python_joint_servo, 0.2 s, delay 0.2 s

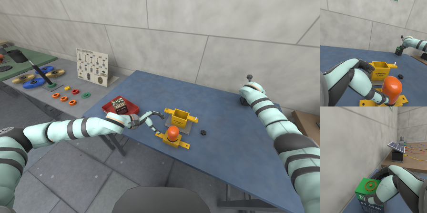R joints 51 46 -22 52 18 -77 159, 681 -564 953, 76 -21 -61, -27 -96 0, 41, tips 10 14 104, 18 67 105, 3 68 105. L joints 53 58 -64 126 44 -34 110, 413 8 967, -18 -80 -58, -98 22 0, 72, tips 13 3 104, 18 -82 106, 3 -82 105. Torso joints 263. Base. Camera 135 0 1389, 68 3 -73, 3 -100 -1
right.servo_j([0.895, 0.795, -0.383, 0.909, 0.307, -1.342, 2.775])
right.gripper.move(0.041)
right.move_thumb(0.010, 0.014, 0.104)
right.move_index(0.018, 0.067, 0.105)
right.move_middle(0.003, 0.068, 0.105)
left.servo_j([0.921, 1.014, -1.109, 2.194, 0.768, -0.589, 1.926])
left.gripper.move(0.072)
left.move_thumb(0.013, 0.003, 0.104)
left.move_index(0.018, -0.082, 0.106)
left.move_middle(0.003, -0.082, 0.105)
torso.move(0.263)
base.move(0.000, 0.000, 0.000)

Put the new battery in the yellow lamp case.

right.servo_j([0.706, 0.880, -0.295, 1.430, 0.487, -1.543, 2.710])
right.gripper.move(0.026)
right.move_thumb(0.016, 0.047, 0.093)
right.move_index(0.017, 0.044, 0.100)
right.move_middle(0.003, 0.055, 0.102)
left.servo_j([0.919, 1.015, -1.109, 2.195, 0.766, -0.588, 1.925])
left.move_index(0.018, -0.082, 0.105)
left.move_middle(0.003, -0.083, 0.106)
